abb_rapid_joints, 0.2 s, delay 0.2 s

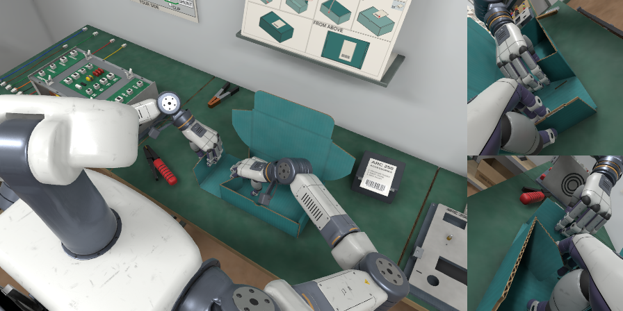R joints 51 27 -72 92 87 -47 -42, 483 47 25, 1 23 -97, 2 97 23, 49, tips 15 15 125, 21 79 126, 4 80 125, -13 80 122, -27 82 109. L joints 38 49 -46 96 97 -69 -61, 490 186 48, 1 -12 -99, -4 99 -12, 1, tips 15 -37 125, 21 -53 126, 4 -53 126, -12 -54 122, -28 -55 110. Torso joints 696. Base. Camera -25 -306 913, 51 39 -77, 55 -83 -5
T_ROB_R: MoveAbsJ [51.3,27.5,-72.1,91.5,87.4,-47.2,-42.4], vmax, fine, tool0;
T_ROB_R: g_MoveTo 49.5;
T_ROB_R: Set_thumb [15.2,15.1,124.7];
T_ROB_R: Set_index [20.6,79.2,126.0];
T_ROB_R: Set_middle [3.8,79.9,124.9];
T_ROB_R: Set_ring [-12.8,79.9,121.5];
T_ROB_R: Set_little [-27.2,81.9,109.1];
T_ROB_L: MoveAbsJ [37.8,49.2,-45.7,96.0,96.5,-68.7,-60.9], vmax, fine, tool0;
T_ROB_L: g_MoveTo 1.1;
T_ROB_L: Set_thumb [15.1,-36.7,124.7];
T_ROB_L: Set_index [20.9,-52.7,125.6];
T_ROB_L: Set_middle [4.2,-53.0,125.7];
T_ROB_L: Set_ring [-12.5,-53.6,122.0];
T_ROB_L: Set_little [-27.8,-54.8,109.6];
Set_torso [696.2];
Set_base [0.0,0.0,0.0];

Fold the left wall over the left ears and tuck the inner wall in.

T_ROB_R: MoveAbsJ [50.1,27.3,-71.8,90.1,88.5,-46.5,-45.0], vmax, fine, tool0;
T_ROB_R: g_MoveTo 57.4;
T_ROB_R: Set_thumb [12.3,6.6,124.7];
T_ROB_R: Set_index [20.6,79.2,125.0];
T_ROB_R: Set_middle [3.9,79.8,124.8];
T_ROB_R: Set_ring [-12.8,79.5,121.5];
T_ROB_R: Set_little [-27.7,81.8,108.9];
T_ROB_L: MoveAbsJ [38.8,49.2,-45.2,96.0,97.7,-70.1,-60.7], vmax, fine, tool0;
T_ROB_L: g_MoveTo 0.0;
T_ROB_L: Set_thumb [17.5,-57.6,115.9];
T_ROB_L: Set_index [19.9,-42.8,121.2];
T_ROB_L: Set_middle [4.2,-48.0,122.9];
T_ROB_L: Set_ring [-11.9,-47.1,120.3];
T_ROB_L: Set_little [-27.8,-49.7,109.6];
Set_base [0.0,-0.1,0.0];
